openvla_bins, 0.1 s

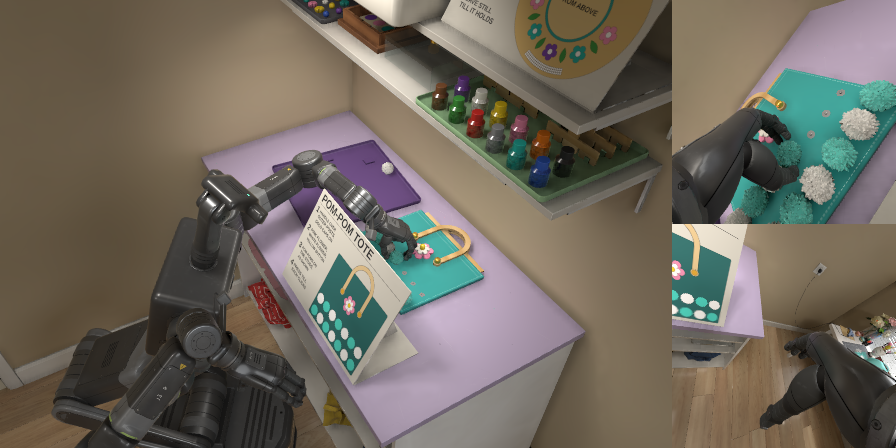R -129 325 1148, 2 73 68, 100 2 -6, 96, tips 15 -12 123, 21 106 124, 4 106 125, -13 107 122, -28 104 102. L 175 90 1678, 3 73 68, -100 6 -2, 41, tips 15 -19 124, 25 -75 126, 6 -75 126, -10 -43 58, -22 -41 51. Base. Camera 2060, -3 -73 -68

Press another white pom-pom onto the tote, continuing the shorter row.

128 128 128 128 128 128 255 128 128 128 128 128 128 128 128 128 128 128 128 128 128 128 128 124 126 128 128 128 109 128 129 128 128 127 128 128 128 128 128 128 129 128 128 128 128 128 128
